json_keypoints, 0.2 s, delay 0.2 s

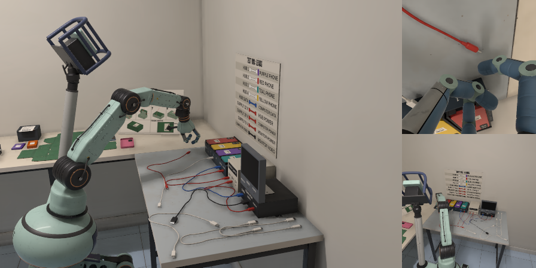R 546 359 61, 17 18 -97, 67 70 25, 31, tips 0 28 101, 19 11 133, -18 10 133. Base. Camera 170 -1496 710, 22 93 -30, 97 -24 -2
{"arm": {"points": [525.4, 337.7, 177.0, 528.8, 341.2, 54.4, 563.0, 377.1, 67.0], "thumb": [0.0, 27.8, 101.1], "index": [18.8, 10.9, 132.6], "middle": [-18.3, 10.4, 132.9]}, "base": [0.0, 0.0, 0.000]}

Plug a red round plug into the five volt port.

{"arm": {"points": [519.3, 344.9, 145.6, 521.8, 348.0, 23.0, 557.1, 382.7, 35.2], "thumb": [0.0, 28.1, 102.7], "index": [19.0, 11.5, 131.9], "middle": [-18.3, 10.9, 132.0]}, "base": [0.1, 0.0, 0.000]}
